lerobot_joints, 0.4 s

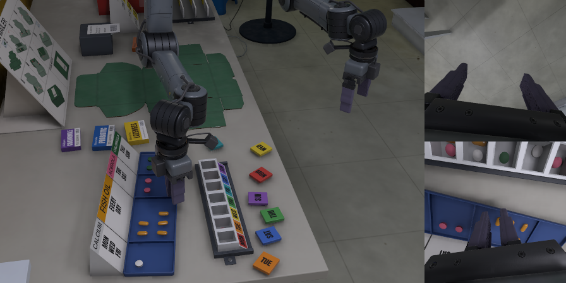R joints -2 6 34 94 48 -98 34, 302 -532 854, 0 0 -100, 91 -43 0, 20. L joints 22 -10 -34 78 22 -102 14, 493 -17 929, 0 0 -100, 0 100 0, 94. Torso joints 549. Base. Camera 925 -1210 1669, -49 64 -59, 80 61 0
{"right_j1.pos": -2.0, "right_j2.pos": 5.7, "right_j3.pos": 33.9, "right_j4.pos": 94.0, "right_j5.pos": 47.5, "right_j6.pos": -98.2, "right_j7.pos": 34.0, "right_grip.pos": 21, "left_j1.pos": 22.2, "left_j2.pos": -10.2, "left_j3.pos": -34.5, "left_j4.pos": 77.5, "left_j5.pos": 21.8, "left_j6.pos": -102.3, "left_j7.pos": 14.2, "left_grip.pos": 100, "t1.pos": 548.7, "forward.pos": 0.0, "left.pos": 0.0, "turn_left.pos": 0.0}

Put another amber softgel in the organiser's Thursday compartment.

{"right_j1.pos": 3.5, "right_j2.pos": 5.4, "right_j3.pos": 40.6, "right_j4.pos": 84.8, "right_j5.pos": 55.2, "right_j6.pos": -91.9, "right_j7.pos": 44.8, "right_grip.pos": 21, "left_j1.pos": 22.3, "left_j2.pos": -10.2, "left_j3.pos": -34.5, "left_j4.pos": 77.5, "left_j5.pos": 21.8, "left_j6.pos": -102.3, "left_j7.pos": 14.2, "left_grip.pos": 100, "t1.pos": 548.8, "forward.pos": 0.0, "left.pos": -0.1, "turn_left.pos": 0.0}
